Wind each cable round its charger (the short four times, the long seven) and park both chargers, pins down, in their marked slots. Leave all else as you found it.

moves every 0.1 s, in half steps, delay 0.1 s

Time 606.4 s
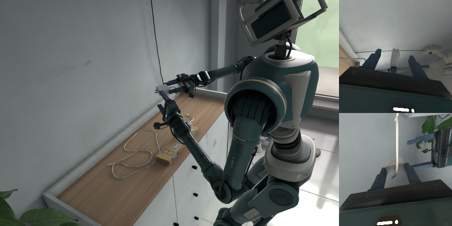C530 R487623529410500457542529414050e606622581 L482631512459473587525405483080e540670401

L543542516444484579500e524504495
L539542518444484579500e518502499
L539542518446486577500e508500496
L535538514450488571500e500500494
L531536512454488565500e496498494
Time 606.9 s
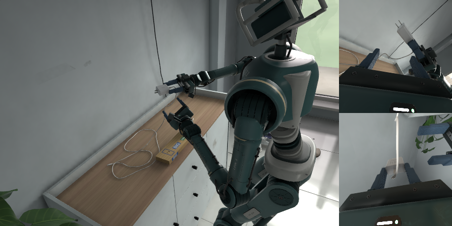C530 R487623529410500457542529414050e606622581 L494643514461490592582451529084e544670398

L523526511465490550500e492498496
L516518507476492535500e490498497
L508510504485496521500e492498496
Le496498498
L502500500
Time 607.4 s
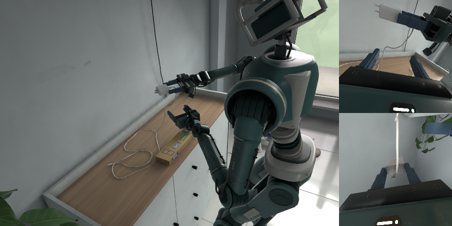C530 R487623529410500457542529414050e606622581 L499649516456500590590500544084e542669397

hold
L500500500500500500460
L494492498509502487500
L486482493524506467500
L475472487539512446500
